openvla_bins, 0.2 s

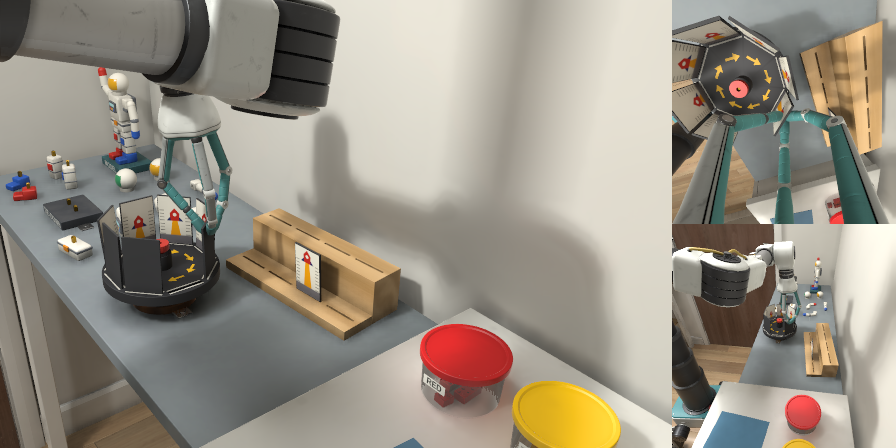R -188 3 983, 9 90 42, 99 -3 -14, 0, tips 0 -8 199, 5 3 199, -3 3 200. Base. Camera 583, 4 -89 -45

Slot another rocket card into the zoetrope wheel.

127 123 137 130 96 113 26 128 128 128 128 128 128 128 128 128 128 128 128
